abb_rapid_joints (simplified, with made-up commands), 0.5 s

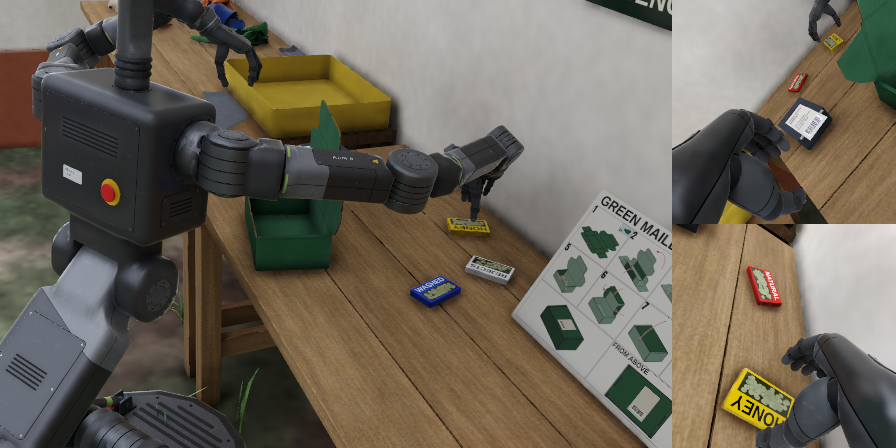R joints 87 47 -74 40 106 -64 -50, 655 -443 64, 0 -1 -100, 82 57 -1, 80, tips 15 -1 125, 21 94 125, 4 94 125, -12 95 121, -27 95 107. L joints 91 49 -57 107 90 -76 7, 501 144 252, 6 -8 -100, -64 76 -10, 46, tips 15 -16 125, 21 -77 125, 4 -77 126, -13 -77 122, -28 -79 109. Torso joints 208. Base. Camera -844 -994 851, 75 45 -49, 56 -82 9
T_ROB_R: MoveAbsJ [87.2,47.4,-74.4,40.2,106.3,-64.0,-49.5], v10, fine, tool0;
T_ROB_R: g_MoveTo 80.2;
T_ROB_R: Set_thumb [14.9,-0.8,124.7];
T_ROB_R: Set_index [20.9,94.2,125.2];
T_ROB_R: Set_middle [4.1,94.5,125.3];
T_ROB_R: Set_ring [-12.4,95.3,121.4];
T_ROB_R: Set_little [-27.5,95.1,107.0];
T_ROB_L: MoveAbsJ [91.5,49.3,-56.7,106.6,89.9,-76.3,6.8], v10, fine, tool0;
T_ROB_L: g_MoveTo 45.7;
T_ROB_L: Set_thumb [15.5,-16.4,124.5];
T_ROB_L: Set_index [20.5,-77.1,125.4];
T_ROB_L: Set_middle [3.8,-77.1,125.6];
T_ROB_L: Set_ring [-12.7,-77.5,121.8];
T_ROB_L: Set_little [-27.7,-79.1,109.3];
Set_torso [207.9];
Set_base [0.0,0.0,0.0];

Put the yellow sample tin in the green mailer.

T_ROB_R: MoveAbsJ [81.7,45.8,-72.3,37.7,107.1,-60.4,-53.8], v100, fine, tool0;
T_ROB_R: g_MoveTo 74.3;
T_ROB_R: Set_thumb [15.0,2.9,124.8];
T_ROB_R: Set_index [20.9,89.9,125.1];
T_ROB_R: Set_middle [4.1,91.6,125.3];
T_ROB_R: Set_ring [-12.4,91.9,121.4];
T_ROB_R: Set_little [-27.5,94.6,107.5];
T_ROB_L: Set_thumb [15.7,-16.9,124.0];
T_ROB_L: Set_index [20.6,-77.0,125.5];
T_ROB_L: Set_middle [3.8,-77.4,125.5];
T_ROB_L: Set_ring [-12.7,-77.8,121.6];
T_ROB_L: Set_little [-27.6,-79.9,109.3];
Set_base [-0.1,0.2,0.0];
